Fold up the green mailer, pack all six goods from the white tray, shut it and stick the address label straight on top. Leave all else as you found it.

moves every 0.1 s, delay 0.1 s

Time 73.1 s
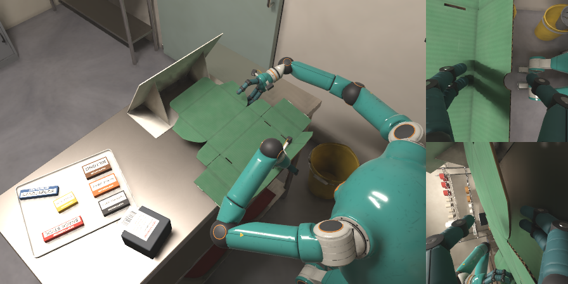C552 R526774512420528447523596515069t500456646i512543646m488542646e639764509 L565786439532588534574499433090t500554646i512447647m488447647e509772366

R495500495 L499497501m500496500
L500494501
L500493501m500498499
L500492501m500502500
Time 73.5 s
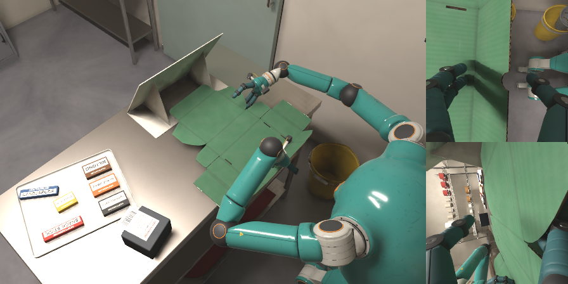C552 R524774510419527448523596515069t500456646i512543646m488543646e639764508 L565784439533588534574498433091t500554646i512447647m488444647e509771367

L500492500t500505500i500494500m500497500
L500494499499500499500t500512500i500486500m500488500
L499497499t500516500i500484500m500485500
L499498499499500499500i500488500
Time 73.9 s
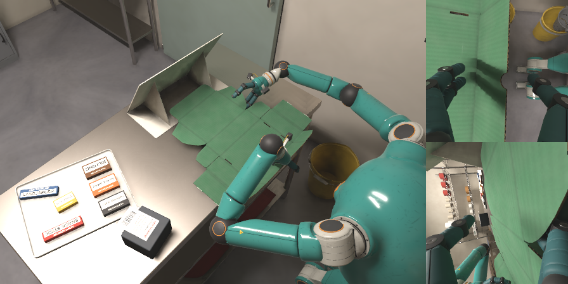C552 R524774510419527448523596515069t500456646i512543646m488543646e639764508 L565781439533588533574497433106t500562646i512438647m488438647e508769368

L499498498499500499500t500507499
L499498498499500499500i500498500
Rm500500501 L499498498499500498500t500501500
L498498499498500498500
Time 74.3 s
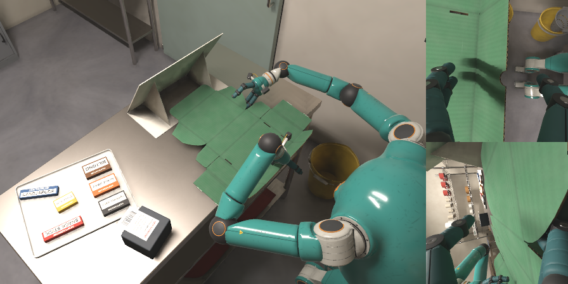C552 R524774510419527448523596515069t500456646i512543646m488543646e639764508 L564780438535588532574495433124t500571645i512430647m488430647e508769367

L497498500
Rm500499500 L494498504498500498500
L490498508498500497500
L489499510498500497500
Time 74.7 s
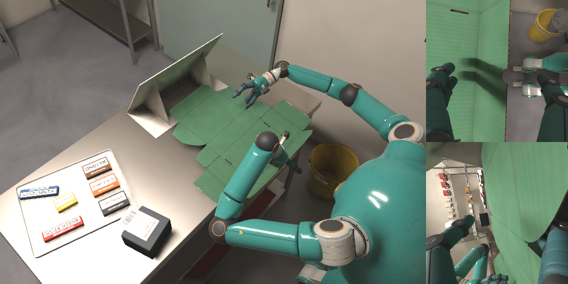C552 R524774510419527448523596515070t500456646i512543646m488544647e639764508 L562779439538588529574490433125t500572646i512429647m488430647e508768368

L489499510498500498500
L489499510497500498500
Rm500499499 L489499509497499497500
L493499506
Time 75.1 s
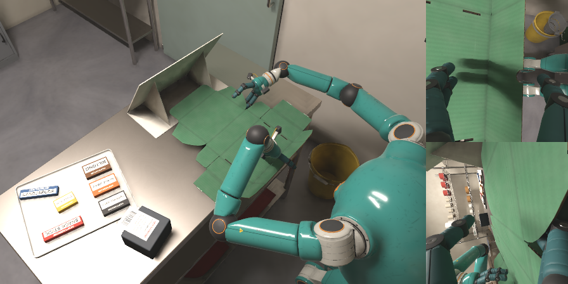C552 R524774510419527448523596515069t500456646i512543646m488543647e639764508 L557779443541587526573485434125t500572646i512429647m488430647e508767370

L498500502500500500500
hold
hold
L500501500
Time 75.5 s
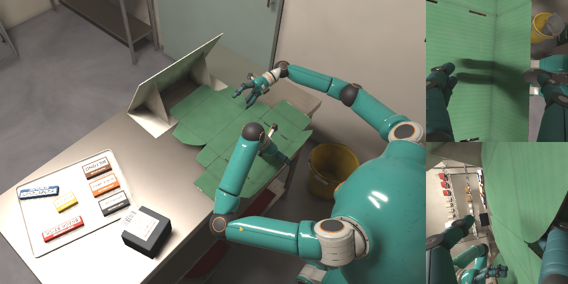C552 R524774510419527448523596515069t500456646i512543646m488543646e639764508 L556779444542587525574484434125t500572646i512429647m488430647e509767370

L499507501
L499513501
L500516501
L500516501
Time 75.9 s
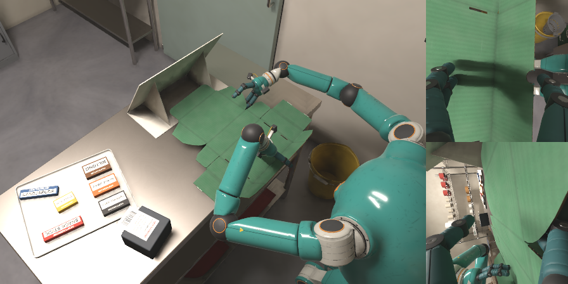C552 R524774510419527448523596515070t500456646i512543646m488544646e639765508 L556782444542587526574484434125t500572646i512429647m488429647e509769369

R500499500500499500500 L500514501
L500510501
Rm500495501
Rm500494501 L500510500m500499500
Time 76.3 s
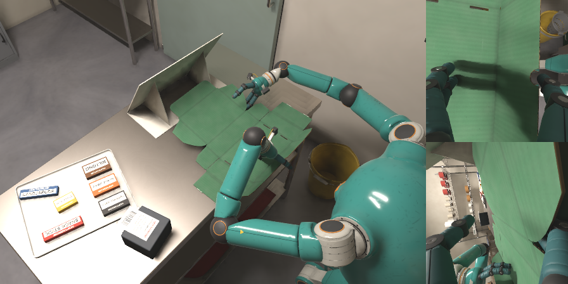C552 R524774510420527447522596516071t500456646i512543646m488546646e638765508 L556783445539588528574488434124t500572646i512429647m488431647e509769368

Rm500493501
R499500501
Rm500492500 Lm500499500
hold
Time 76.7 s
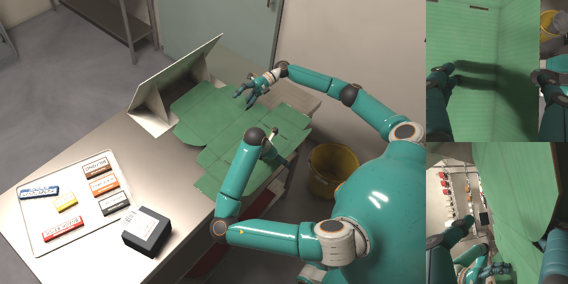C552 R524774510420527447522596516070t500456646i512543646m488545647e638765508 L556783445539588528574489434125t500572646i512429647m488430646e509770368

Rm500492499
hold
R500498500501500500500m500492499 L500510501m500498500
R503492498505497504500m500492500
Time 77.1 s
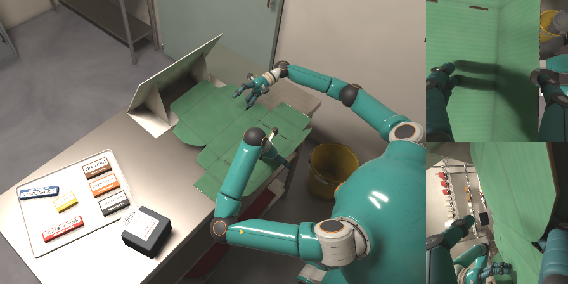C552 R524774510420528447522596516070t500456646i512543646m488544646e638764508 L556783445539588528574489434125t500572646i512429647m488430646e509770368

R507486495509493509500
R510483493511491511500
R511483492512491512500
R512484491512491512500e510497503
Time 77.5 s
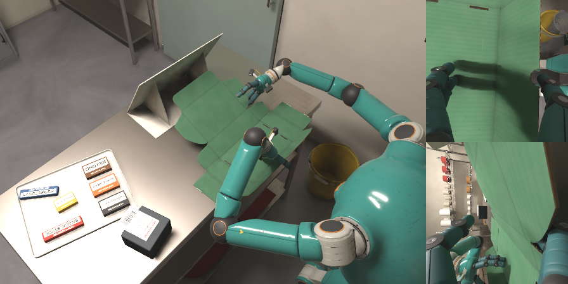C552 R528767506422524442504594533069t500456646i512543646m488543647e641765509 L556783445539588529574489434125t500572646i512429647m488430646e509770368

R513486491512492512500m500493499
R514487490512492512500 L499511501
R515489489511492512500
R516490489511491512500
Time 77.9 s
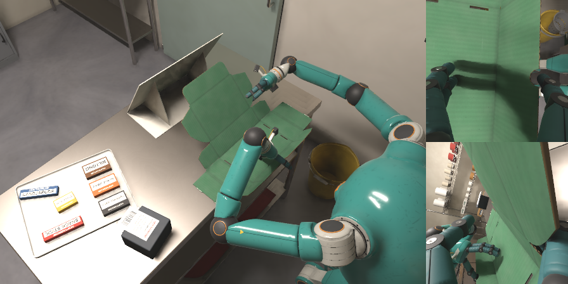C552 R534762501425520437482585549069t500456646i512543646m488542647e646765510 L556783445539588529574489434125t500572646i512429647m488430646e509770368

R516491489512491512500
R517494488512492512500
R518495487511493512500m500494499
R519497487512494512500
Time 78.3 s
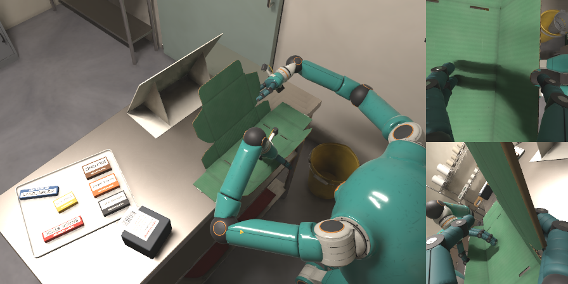C552 R542758496429517432460570559069t500456646i512543646m488542647e651768510 L556783445539588529574489434125t500572646i512429647m488430646e509770368

R519499486513495512500m500495499
R519502485513495512500
R519504485513495512500
R519507486513496513500
